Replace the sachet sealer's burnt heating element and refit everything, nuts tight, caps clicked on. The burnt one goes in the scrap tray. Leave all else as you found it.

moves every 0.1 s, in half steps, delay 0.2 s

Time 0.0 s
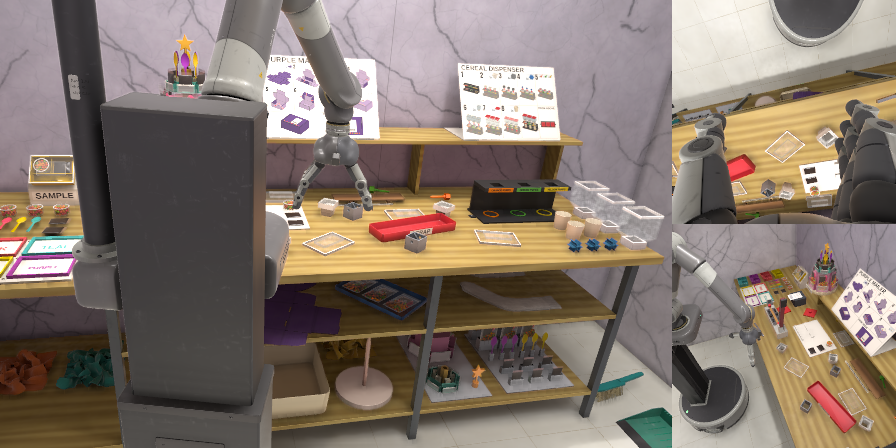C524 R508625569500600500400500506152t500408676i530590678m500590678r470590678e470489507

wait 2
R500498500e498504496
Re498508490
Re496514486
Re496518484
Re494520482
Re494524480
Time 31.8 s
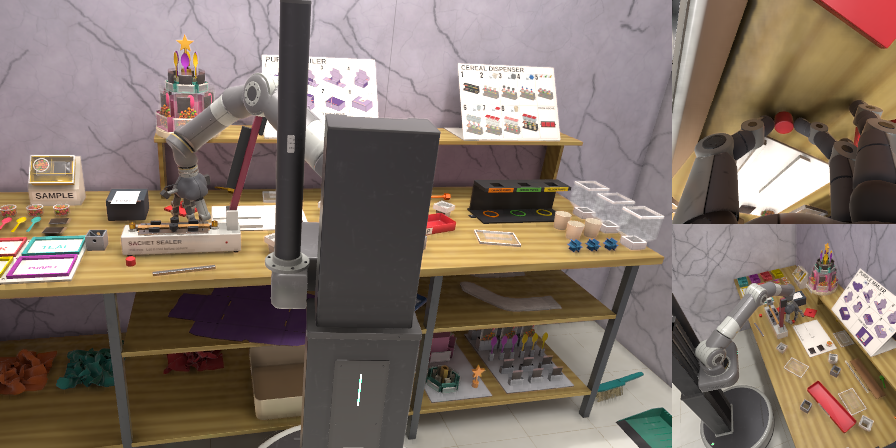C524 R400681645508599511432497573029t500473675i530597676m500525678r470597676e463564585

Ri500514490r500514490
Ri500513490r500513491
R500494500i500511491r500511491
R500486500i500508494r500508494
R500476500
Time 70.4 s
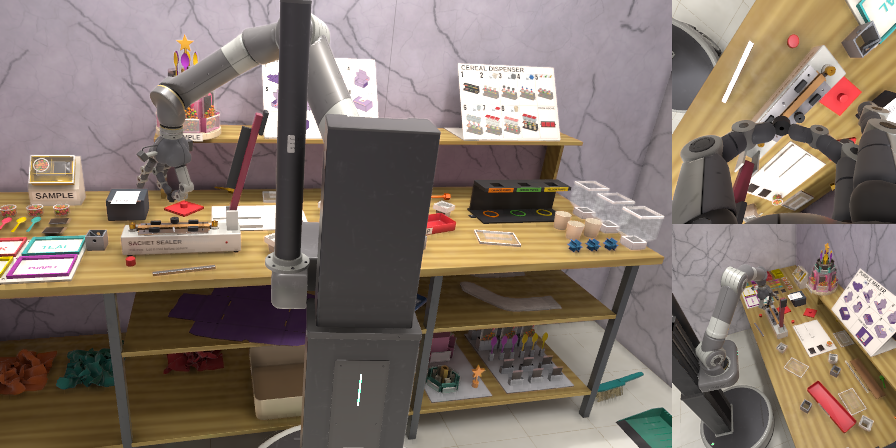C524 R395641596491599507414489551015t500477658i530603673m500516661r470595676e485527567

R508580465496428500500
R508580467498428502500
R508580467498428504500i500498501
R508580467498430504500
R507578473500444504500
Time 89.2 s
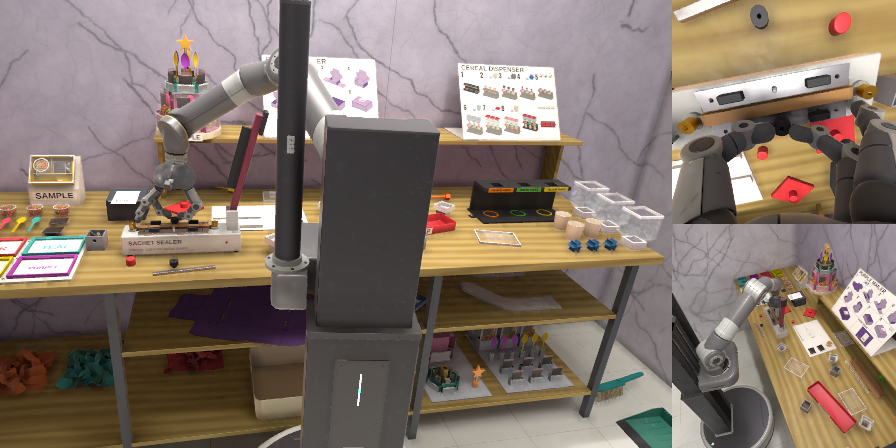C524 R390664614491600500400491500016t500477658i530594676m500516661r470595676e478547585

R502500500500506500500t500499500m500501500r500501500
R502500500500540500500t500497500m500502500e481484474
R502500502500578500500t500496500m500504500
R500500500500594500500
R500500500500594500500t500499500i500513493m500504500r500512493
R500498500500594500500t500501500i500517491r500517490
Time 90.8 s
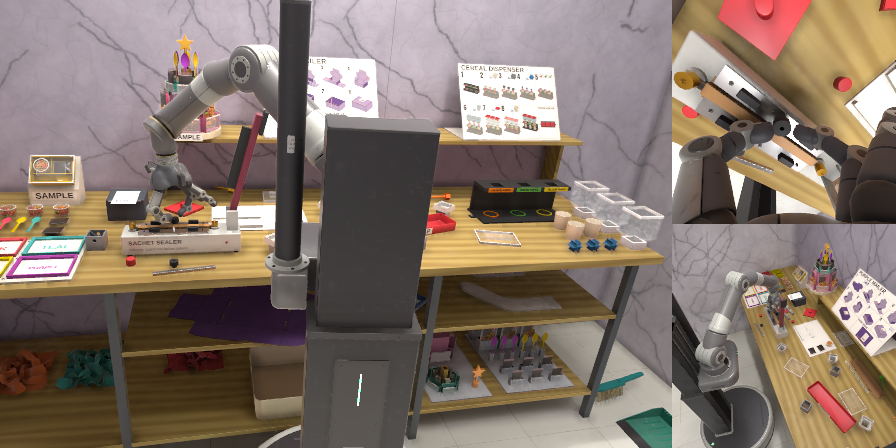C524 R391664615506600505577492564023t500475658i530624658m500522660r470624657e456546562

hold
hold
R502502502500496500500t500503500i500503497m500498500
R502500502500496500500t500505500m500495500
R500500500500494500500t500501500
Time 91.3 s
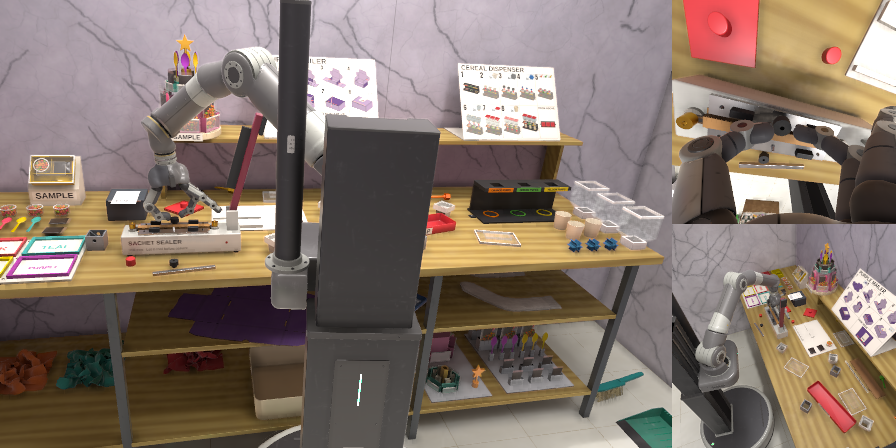C524 R391664615508600504589491545023t500475658i530622659m500522660r470624657e455547561

R502500500500484500500t500499499i500503497m500495500
R504500500500446500500m500499500e518490516
R502500502500408500500t500504498i500502498m500496498r500498502
R500498502500390500500i500499500m500495497r500496504
R500500500500388500500t500506498i500498502m500494497r500494505
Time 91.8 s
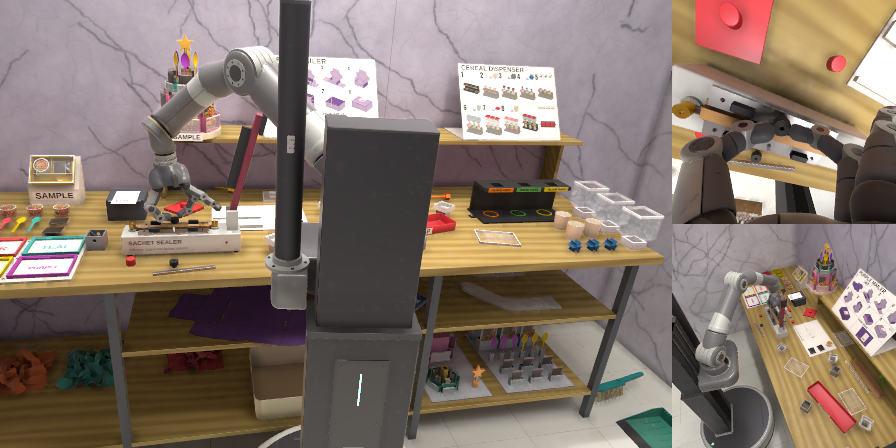C524 R391664615507600506577491563017t500476658i530621660m500516660r470624657e457546562

R500500500498392500500t500506498i500498501m500493497r500492506
R500500500498394500500t500506498i500499501m500492496r500492506
R500500500500396500500t500507497i500499501m500491495r500492505
R502500500500398502500m500490495r500493505
R502500500498400502500t500508497i500499501r500493504
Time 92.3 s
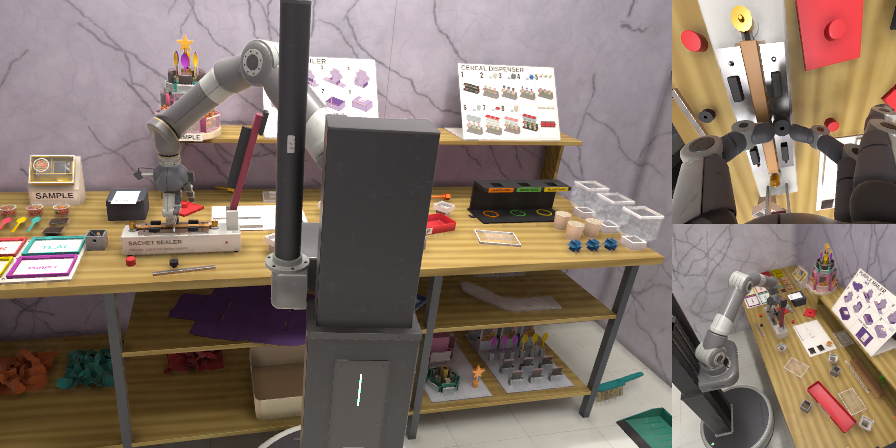C524 R391664615498600508473491596016t500477658i530614666m500517660r470615665e467542571

R500500500500404500500t500508496i500498501m500488494r500494504
R502500500500406500500i500497502r500494504
R502500500500406500500t500509496i500497502m500487493r500494503
R502500500500414500500t500509495i500494504m500486492r500494504
R502500500500448500500m500485492r500494503
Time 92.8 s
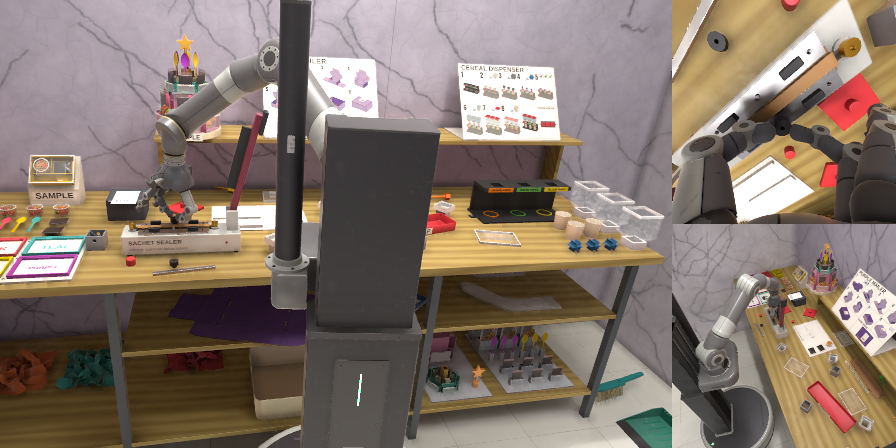C524 R390664615492600504409491541016t500477658i530612667m500517660r470606671e473544578

R500500500498484500500t500509495i500495503r500495503
Ri500496502r500495502
Ri500496502
Rt500507496m500488494
R502500500500500500500t500502499i500501500m500496498r500501500
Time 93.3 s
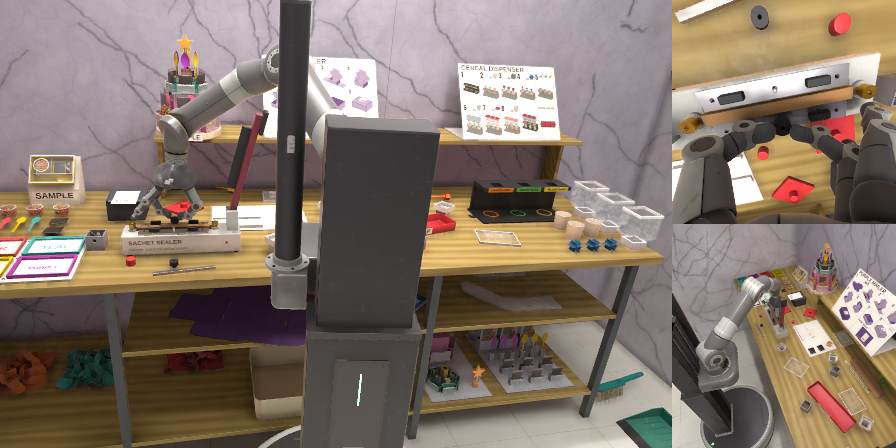C524 R390664614491600500400491501016t500478658i530605672m500517660r470597675e476546583

R500500500500506500500t500499500i500503499m500501500r500503499
R500500500500540500500t500497500i500502499m500502500r500502499
R500500500500576500500t500496500m500504500
R500500500500592500500t500498500i500505496m500505500r500508496e479486472
R500498500500596500500i500510493m500503500r500516491
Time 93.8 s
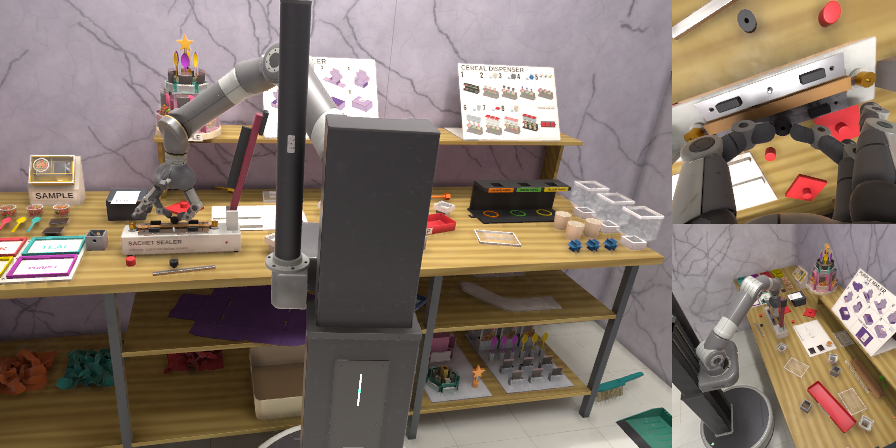C524 R391664615491600501403491522019t500476658i530605672m500518660r470597675e475545581

R502500500500596500500i500512491r500516490
R500500498500596500500t500501500i500513490r500516489
R500498500500598498500i500510492r500512491
R502498500500602498500r500508493
R502500500500606500500r500504496
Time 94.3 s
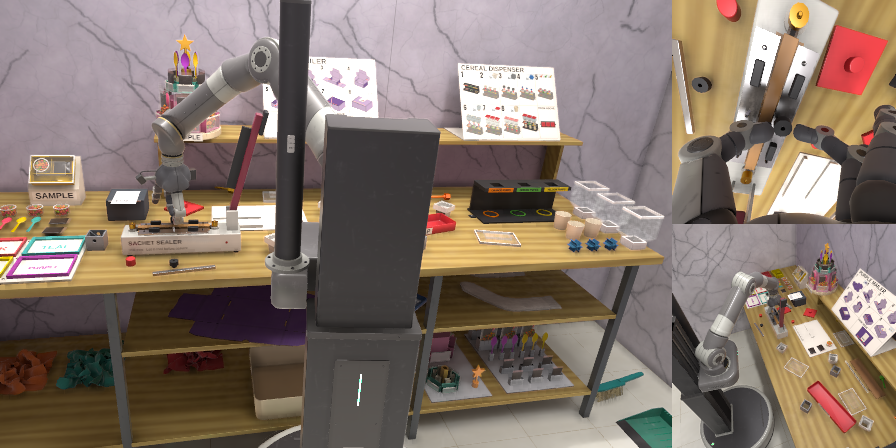C524 R391664615497600508469492595023t500475658i530622660m500522661r470620661e466542570

R502500500502610500500i500501499
R500500500502612500500i500501499e470514479
R500500498500612500500r500501499
R502500500500610500500
R500500500500574500500
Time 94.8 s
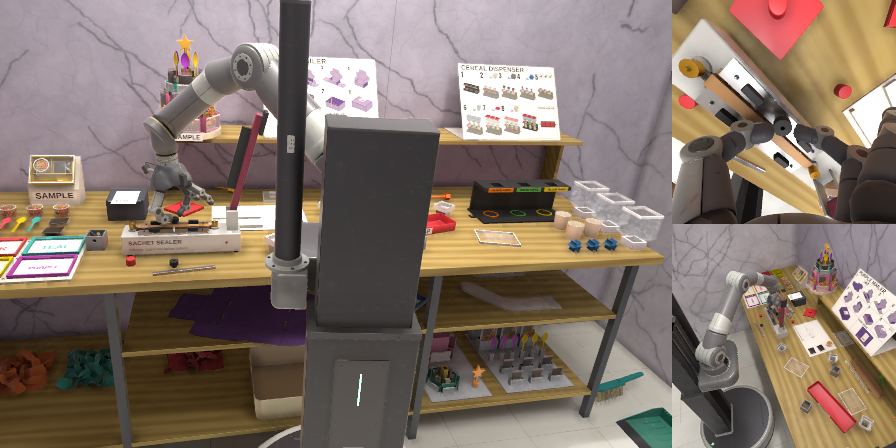C524 R391664615506600506569492572023t500476658i530624657m500522661r470624657e458545563

R500500500500526498500
hold
R500500500500498500500
Rt500503500m500497500
Rt500505500m500494500
R502500500500496500500
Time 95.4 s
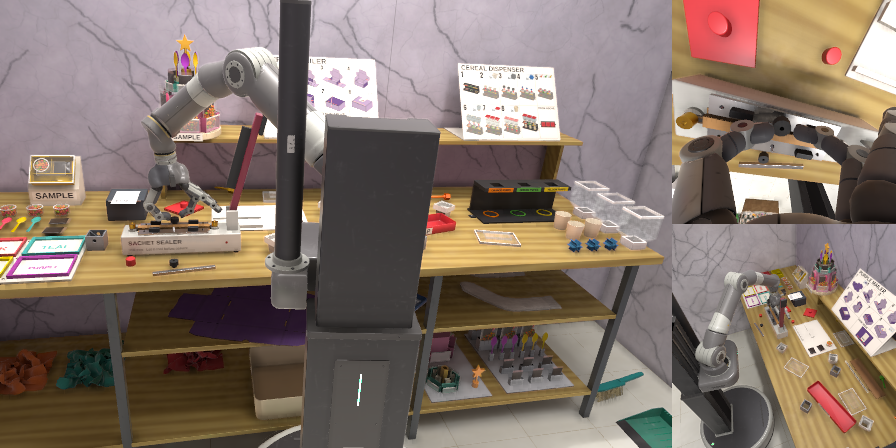C524 R391664615508600504589491545023t500476658i530624657m500522661r470624657e456547562

R502500500500494500500t500499499m500494499
R504500500500490500500t500501499m500497499
R502502500500454500500t500505497i500496503m500493496r500497503
R500500500500412500500t500509495i500493506m500489493r500494505
R500498502500394500500t500510495i500492506m500487492r500493506
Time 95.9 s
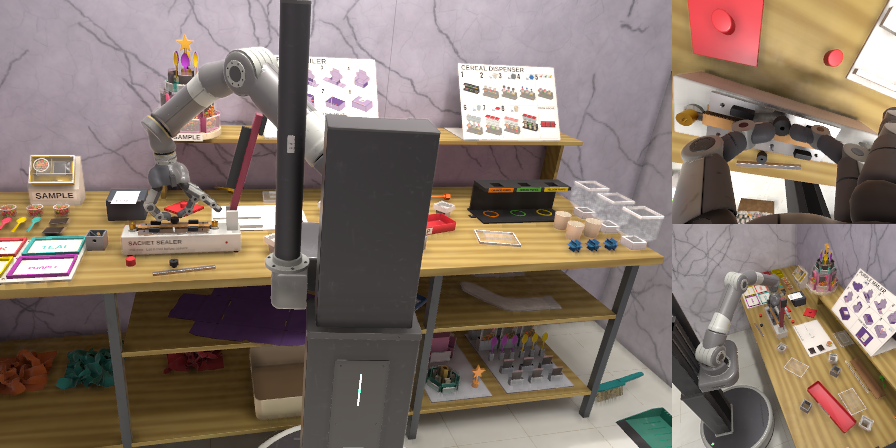C524 R391664615508600504586491550017t500476659i530624657m500517661r470624657e456546562

R502498502500390500500t500510495i500492506m500485492r500492506
R502498502500390502500i500492506r500492506
R500498502500392502500i500492505r500492506
R500500500500396500500i500492505r500492505
R500500500500398500500i500492505r500492505
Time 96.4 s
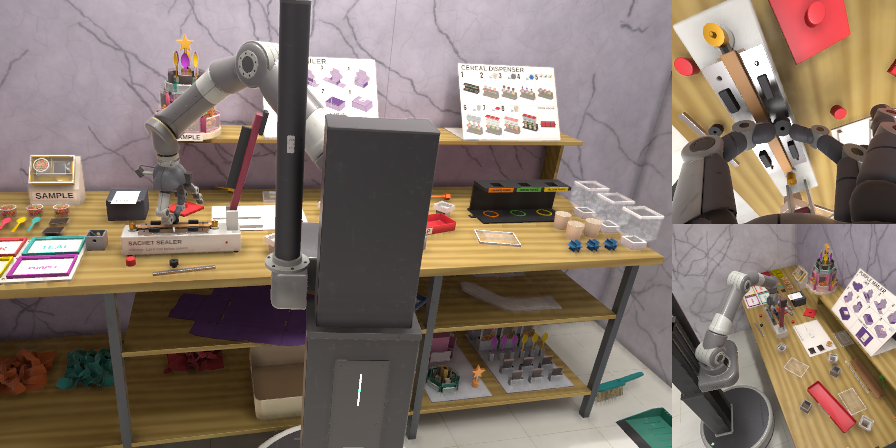C524 R391664615501600509507491599016t500478658i530614666m500516661r470615665e463543567

R500500500500400500500i500492505r500492505
R500500500500402500500i500492505r500492505e534508540
R500500500500404500500i500493504r500491504
R500500500498406500500
R500500498498410500500r500495502
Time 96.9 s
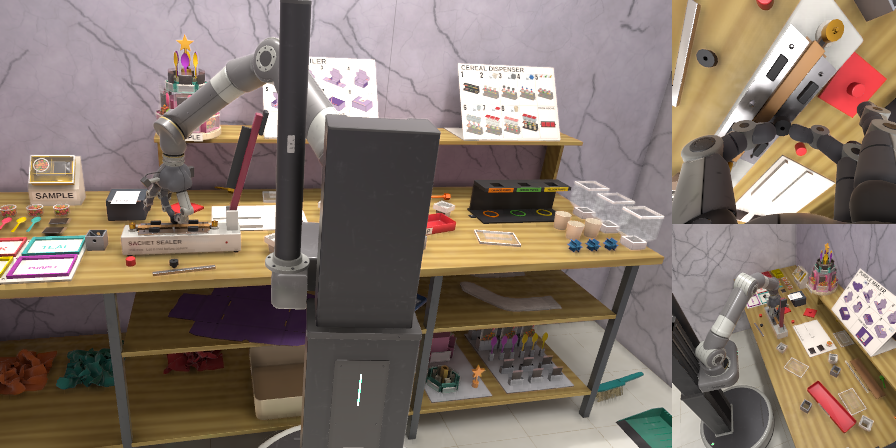C524 R390664615493600506421491560015t500478658i530601674m500517661r470603673e472543576

R500500500500440500500
R500500500500478500500
hold
hold
Rt500506497m500491495
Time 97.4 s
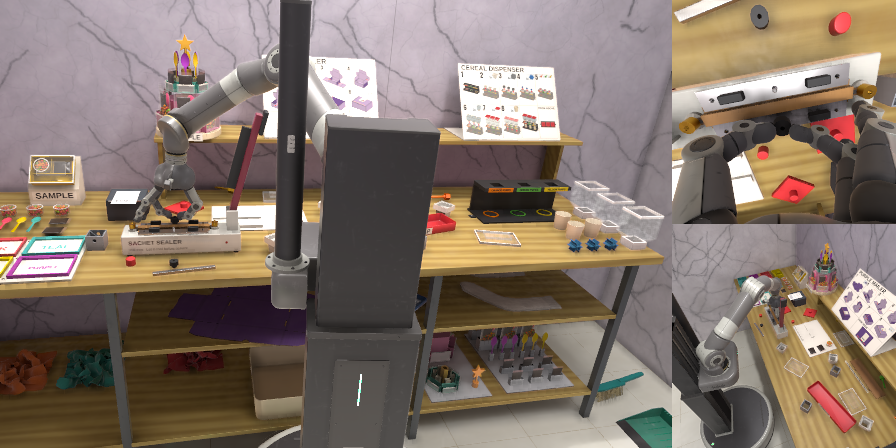C524 R390664614491600500400491500015t500478658i530597676m500517661r470595676e476546583

R502500500500506500500t500501499m500498499
R502500500500540500500t500499500m500501500
R502500500500578500500t500497500m500503500
R502500502500594500500t500495500m500504500
R502500502500596500500t500497500
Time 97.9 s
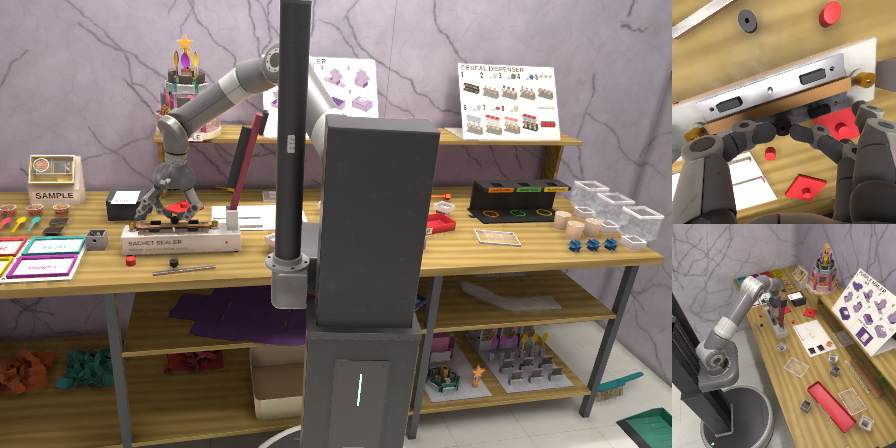C524 R391664614492600502403491522017t500478658i530597676m500518661r470595676e476545581

R500500500500596500500t500499500i500510494m500503500r500511494
R500498500500596500500t500501500i500516490r500520489
R500498500500598500500i500520487m500501499r500520488
R500500498500602500500i500515489r500517488
R500500498500606500500i500512491r500511491e471506473
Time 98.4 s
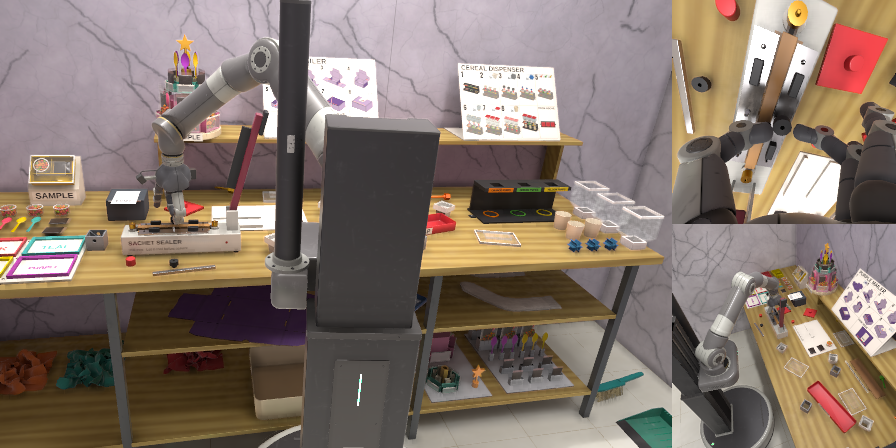C524 R391664615496600507461492592024t500475658i530608669m500522661r470609669e468542572

R500500498500608498500r500508494
R502500500500610498500i500504497
R500500500502612500500i500501499
R502500500502610500500
R502500500500574500500
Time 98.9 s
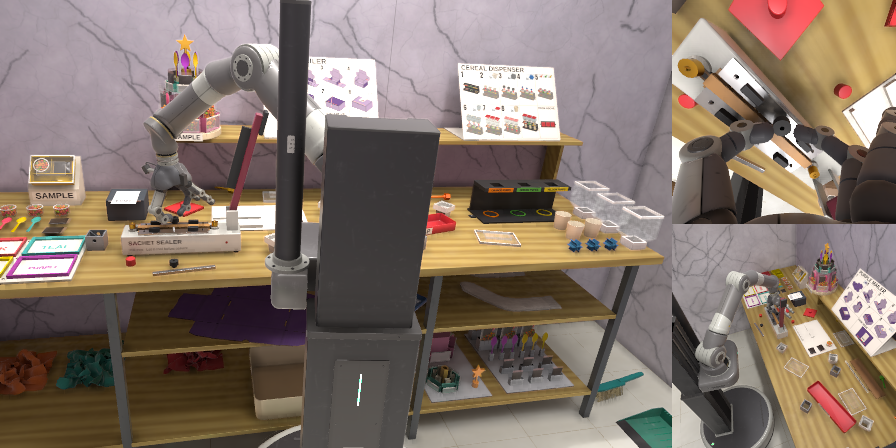C524 R391664615506600506569492572023t500475658i530624658m500522660r470625657e458545563

R500500500500526500500i500501499
R500498500500504500500
hold
Rt500503500m500498500
R500500500500498500500t500505500m500495500
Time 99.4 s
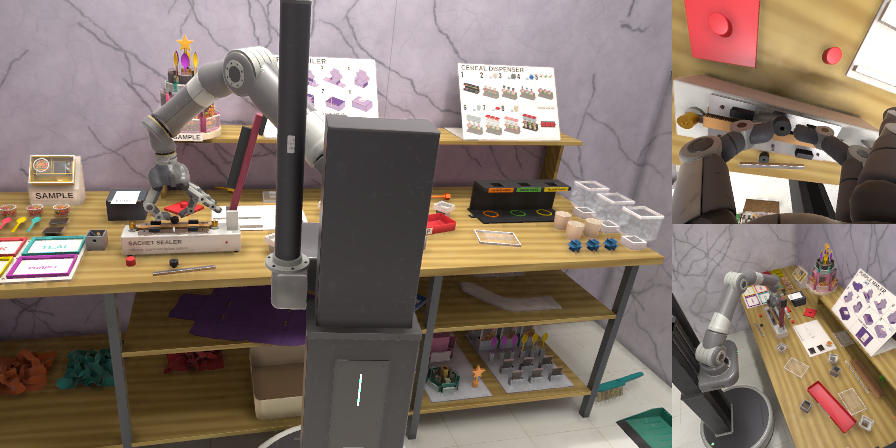C524 R391664615507600504589492545023t500475658i530625657m500522660r470624657e456546561

R502500500500496500500t500505500
R502500500500494500500t500499500m500495500
R504500502500488500500m500499500
R504502500500454500500t500503498i500498502m500496498
R502500500500414500500t500507496i500493506m500491495r500496504
R500500500500394500500t500507497i500493506m500492496r500492506
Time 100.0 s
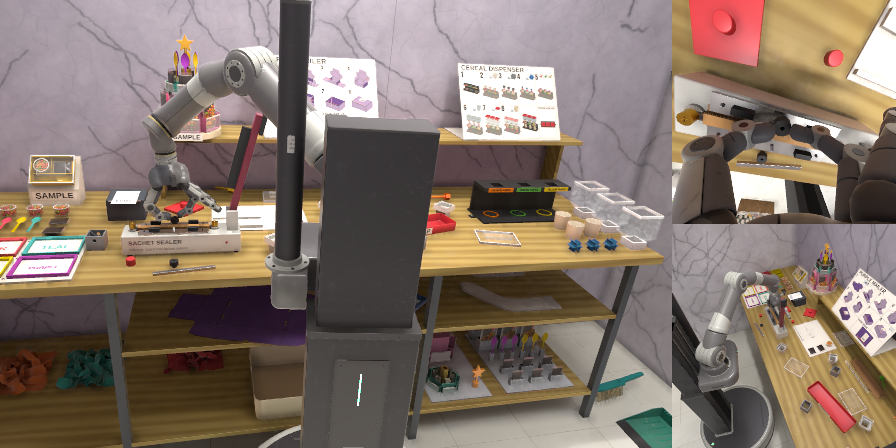C524 R391664615507600504586492550017t500476659i530625657m500517660r470624657e456546561

R500500502500388500500t500508496i500492506m500491495r500492507e533488528
R500500500500390500500i500492506m500490495r500492506
R500500500500394500500t500509496i500492506m500489494r500492506
R502500500500396500500i500492505m500488494r500495504
R500500500500398500500t500509496i500492505m500487493
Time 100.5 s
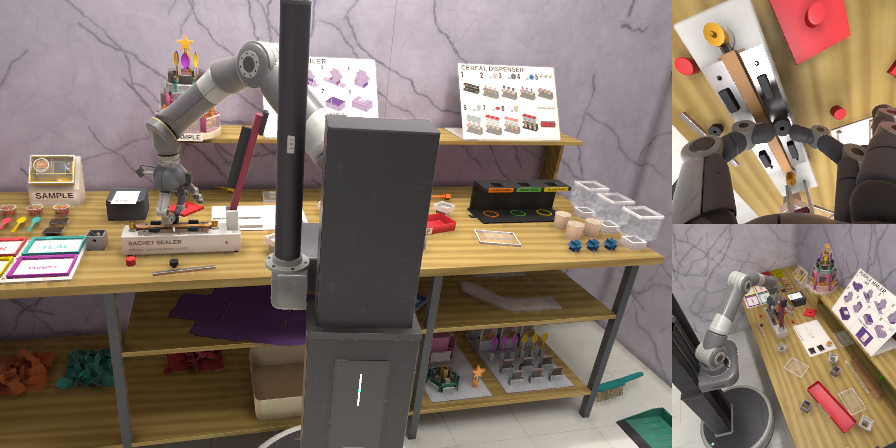C524 R391664615500600509497491600016t500477658i530614666m500516660r470613666e465543569

R500500500500400500500t500510495i500493504m500486492r500502499
R500500500498402500500i500492504
R500500500498404500500i500493504r500499501
R500500500500406502500i500493503m500485492
R502500498500410502500
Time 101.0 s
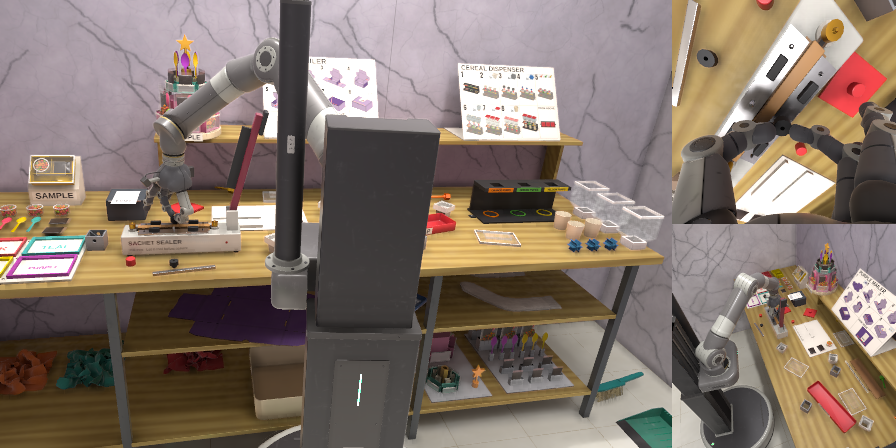C524 R390664615493600505421492560016t500478658i530603672m500517660r470610669e471543576

R502500500500440500500i500496502r500499500
R500500500500478500500
hold
R502500500
Rt500508496m500487493
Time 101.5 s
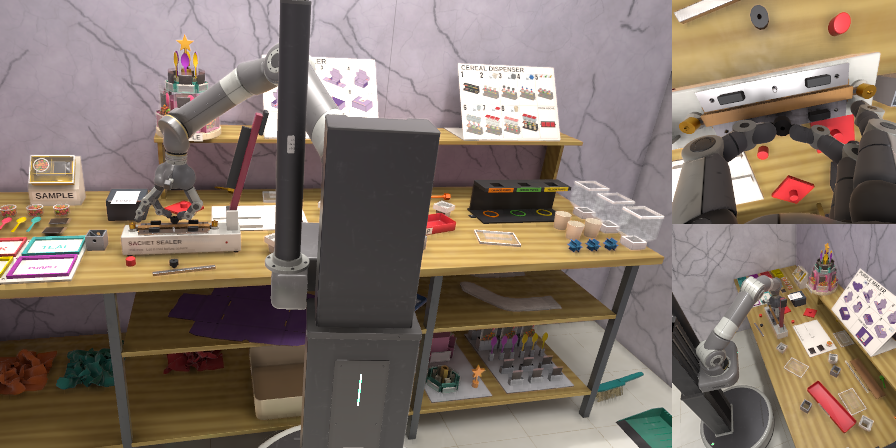C524 R390664614491600500400491500016t500478658i530595676m500517660r470603673e476546582

Rt500503498m500494497r500503498
R502500500500502500500t500499500m500501500r500501499
R502500500500532498500t500498500m500502500e494498495
R500500502500572498500t500496500m500503500
R500500502500592500500m500503500r500505497
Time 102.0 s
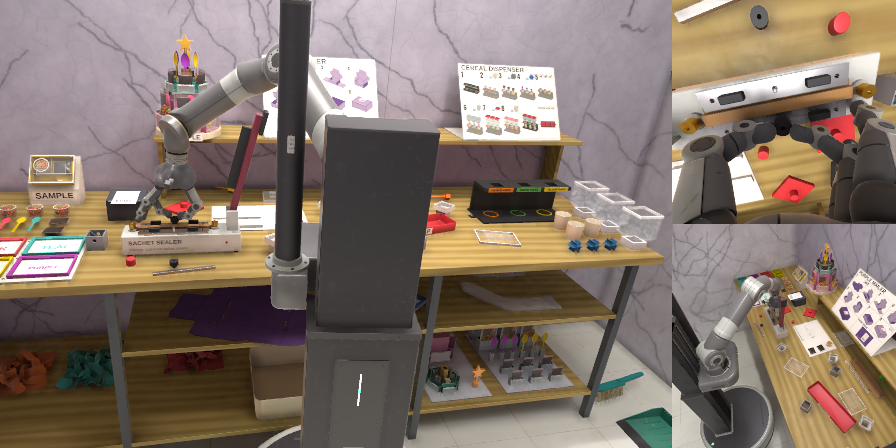C524 R391664614491600500401491505016t500478658i530595676m500518660r470599676e476546582

R500498500500594502500t500498500i500511494m500503500r500509495
R500498498500596500500i500517491r500514491
R500500498500596500500t500501500i500519489r500518488
R500500500500598500500i500516489r500513491
R502498502500602500500i500511491r500516488
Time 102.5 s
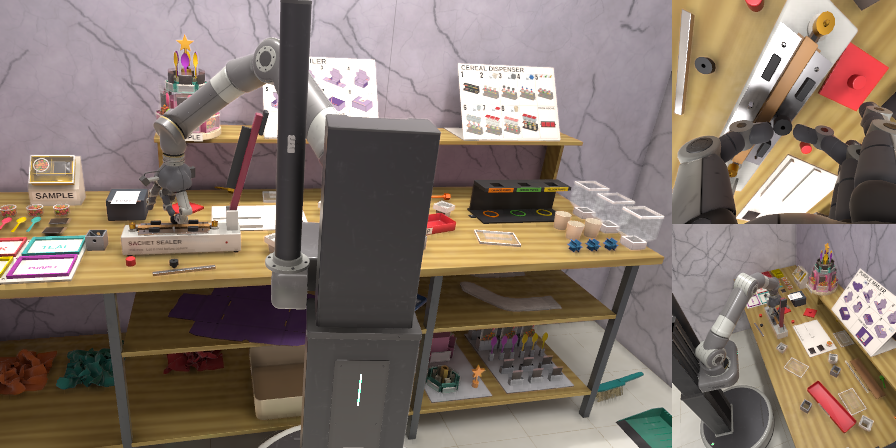C524 R391664615495600507441492580024t500475658i530608670m500522660r470605672e471543575

R500500500500606500500i500509493r500510492
R500500498500608498500i500506495r500508493
R500500498500610498500
R502500500500612500500
R502500500502614500500r500503497
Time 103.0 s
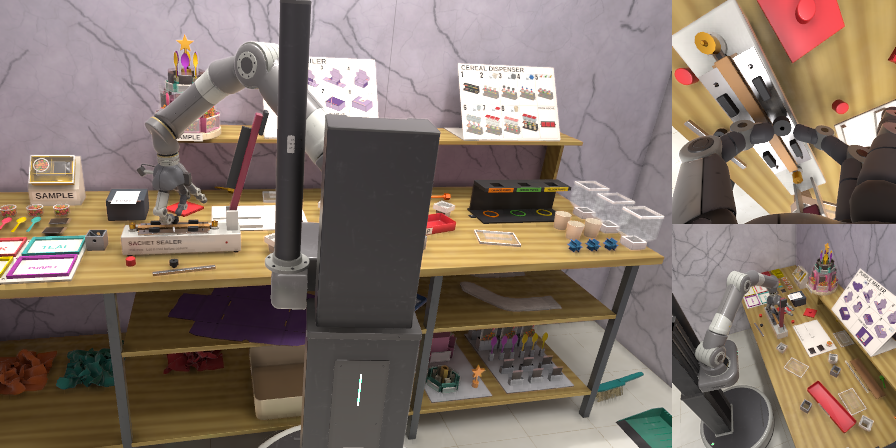C524 R391664615503600507538492592023t500476658i530624657m500522660r470622660e462543566

R500500500502582500500
R500500498500534500500r500504497
Rr500504496
Rr500502498
Rt500501500m500499500
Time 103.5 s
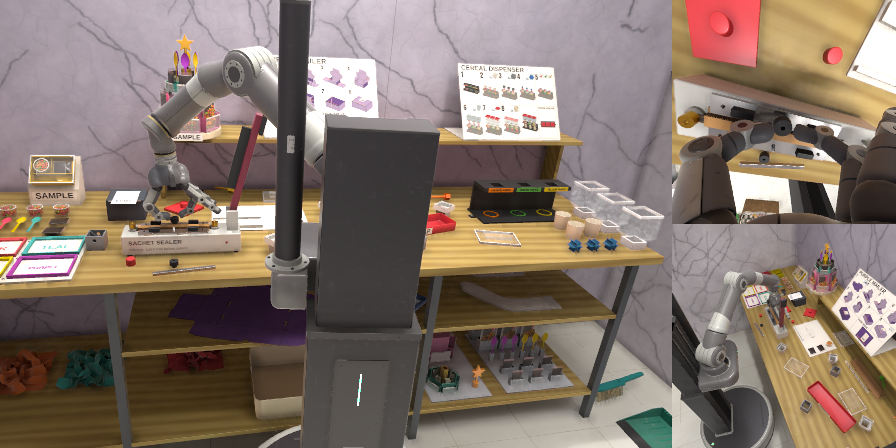C524 R391664614507600504589492545023t500476658i530625657m500522660r470623658e456546561

Rt500505500m500494500
R502500502500498500500
R502500502500494500500t500499500m500494500
R504500502500492500500t500500499m500499499
R502500502500464500500t500504497i500498501m500494496r500497503
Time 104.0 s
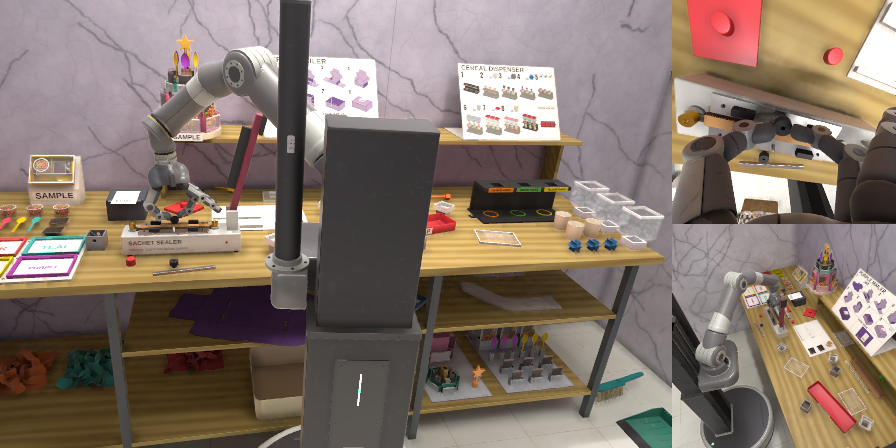C524 R391664614507600504588492548017t500477659i530625657m500518661r470625657e456546561

R500500500500420500500t500508496i500495505m500489493r500493506e520490518
R500500500500394500500t500510495i500493506m500486492r500493506
R502500500500390500500i500492506r500492506
R502500500500390500500t500510495i500492506r500492506
R502500500500392500500i500492506r500492506
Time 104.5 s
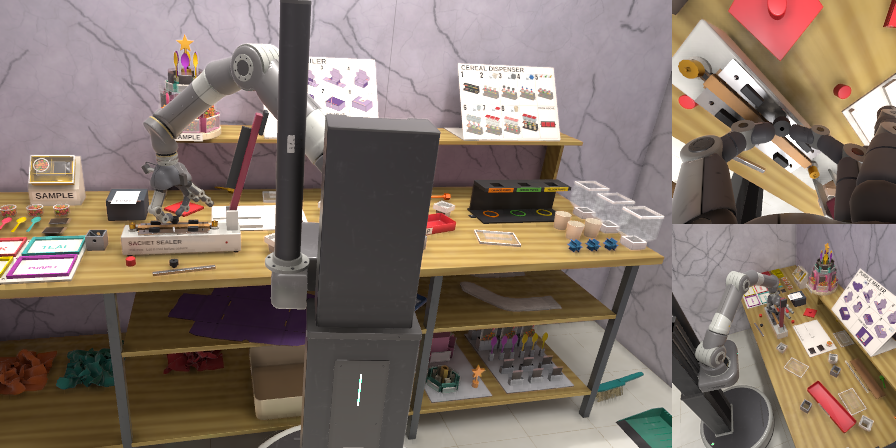C524 R391664615504600507542492590017t500477658i530619662m500517660r470618662e460544564

R502500500500394500500i500492505m500485492r500492505
R502500500500398500500i500492505r500492505
R502500500500400500500i500492505r500493504
R502500500500402500500i500492505r500493504
R502500500500404500500
